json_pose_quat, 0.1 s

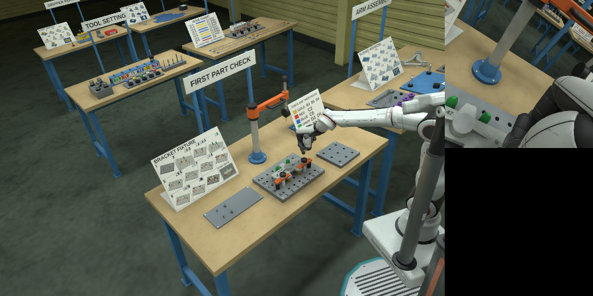R 555 298 154, 3 1 -100, 97 22 4, 0, tips 44 76 121, 24 70 178, 8 63 116, -15 58 112, -34 58 108. Base. Camera -709 918 1211, 81 -13 -57, -25 -96 -14
{"arm": {"position": [0.555, 0.298, 0.154], "rotation": [0.009, 0.624, 0.781, 0.016], "gripper": 0.000, "thumb": [0.044, 0.076, 0.121], "index": [0.024, 0.070, 0.178], "middle": [0.008, 0.063, 0.116], "ring": [-0.015, 0.058, 0.112], "little": [-0.034, 0.058, 0.108]}, "base": [0.000, 0.000, 0.000]}

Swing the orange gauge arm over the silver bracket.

{"arm": {"position": [0.556, 0.298, 0.154], "rotation": [0.009, 0.624, 0.781, 0.017], "thumb": [0.032, 0.066, 0.117], "index": [0.025, 0.069, 0.177], "middle": [0.009, 0.061, 0.107], "ring": [-0.014, 0.056, 0.098], "little": [-0.031, 0.055, 0.088]}}
